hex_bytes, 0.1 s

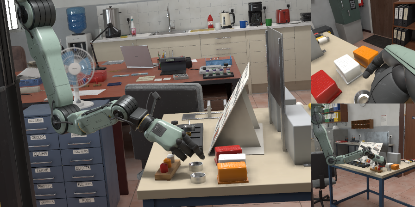R 78 496 1601, 61 73 31, 44 1 -90, 44, tips 19 13 149, 19 99 149, 8 52 89, -14 49 79. Base. Camera 557, -2 20 98, 100 9 0

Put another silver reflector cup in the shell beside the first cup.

8008008008008008009FC800800800800800800800800800800800800800800800
